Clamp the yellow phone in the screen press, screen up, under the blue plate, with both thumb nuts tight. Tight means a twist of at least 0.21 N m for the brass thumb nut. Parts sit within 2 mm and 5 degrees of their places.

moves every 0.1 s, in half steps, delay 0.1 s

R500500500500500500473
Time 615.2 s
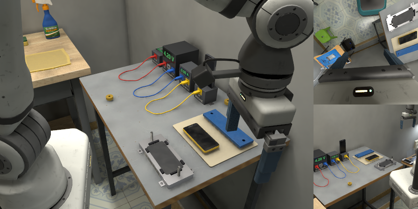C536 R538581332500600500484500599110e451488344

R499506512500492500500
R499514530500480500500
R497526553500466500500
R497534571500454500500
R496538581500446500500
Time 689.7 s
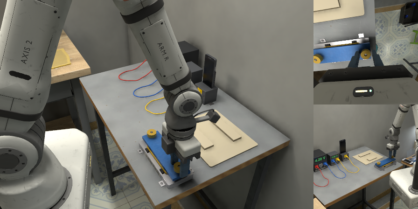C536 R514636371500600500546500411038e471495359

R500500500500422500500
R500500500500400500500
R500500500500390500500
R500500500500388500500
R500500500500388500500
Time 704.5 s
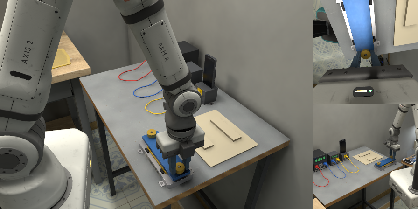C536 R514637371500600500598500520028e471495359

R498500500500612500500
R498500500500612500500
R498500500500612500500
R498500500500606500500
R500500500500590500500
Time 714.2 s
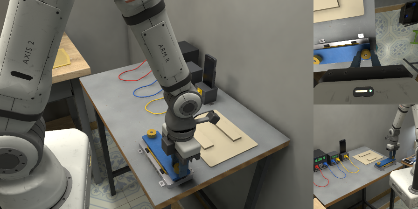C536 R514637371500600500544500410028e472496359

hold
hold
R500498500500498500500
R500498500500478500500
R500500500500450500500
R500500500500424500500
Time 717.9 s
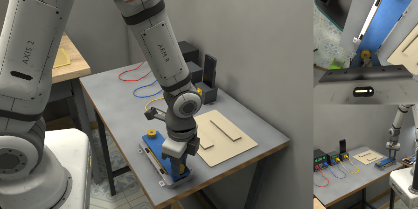C536 R514637371500600500559500581028e472496359

R498500500500542500500
R498500500500532500500
R498500500500530500500
R498500500500530500500
R498500500500530500500
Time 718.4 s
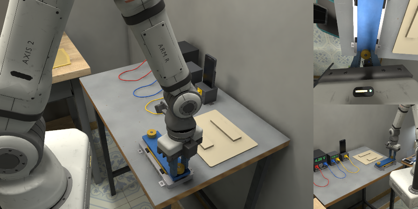C536 R514637371500600500580500560028e472496359

R498500500500530500500
R498500500500530500500
R498500500500528500500
R498500500500528500500
R498500500500530500500
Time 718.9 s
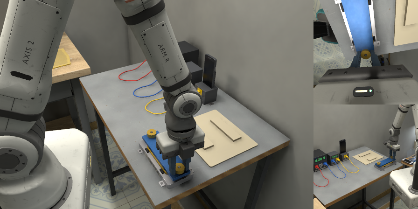C536 R514637371500600500593500536028e472496359

R498500500500530500500
R498500500500530500500
R498500500500530500500
R500500500500498500500
hold
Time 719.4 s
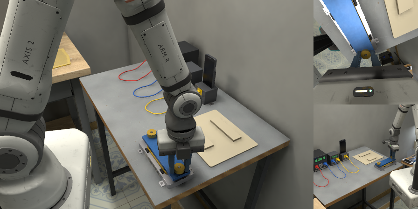C536 R514637371500600500599500515028e472496359

hold
R500500500500500500490
hold
R500500500500500500515
hold
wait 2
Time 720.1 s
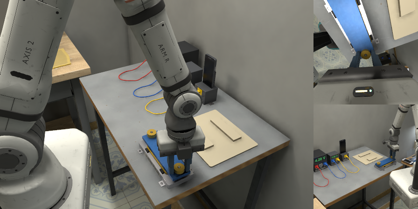C536 R514637371500600500598500518037e472496359

R500498500
R500486500500488500500
R498472500500472500500
R493464511500450500500
R485464528500430500500
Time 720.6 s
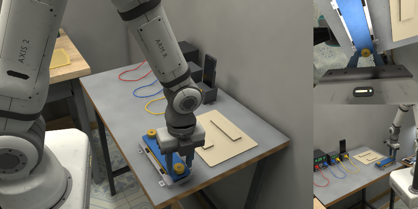C536 R513633371500600500595500532043e469494358

R478476542500418500500
R473490551500414500500
R471498555500414500500
R469500555500414500500
R469500555500414502500
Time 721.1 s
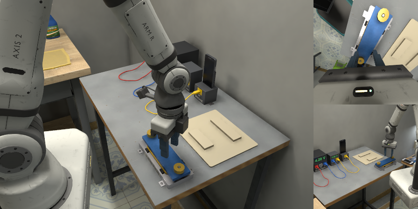C536 R506629385501600500539500592043e461492363

R471500555500414502500
R472500557500414500500
R469500555500414500500
R469500555500414500500
R471504553500414502500
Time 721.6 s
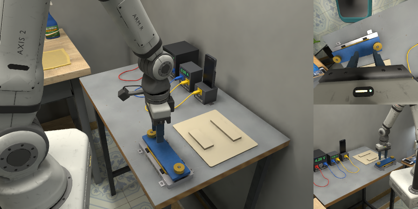C536 R498629400501600499461501592043e458492369

R478516542502422502500
R486528525502434502500
R495534511500454500500
R498532504500476500500
R500520500500490500500
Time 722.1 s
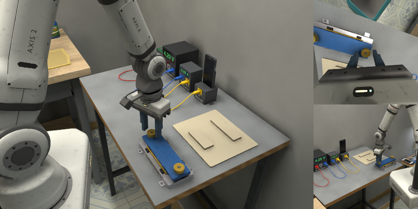C536 R494636406500600500420500560043e461495376

R500508498
hold
hold
R500500500500502500478
hold
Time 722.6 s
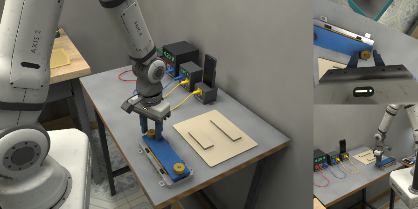C536 R494637406500600499420500560041e462496377

hold
hold
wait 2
R500498502
R500498502500516500490
R500498502502540500500
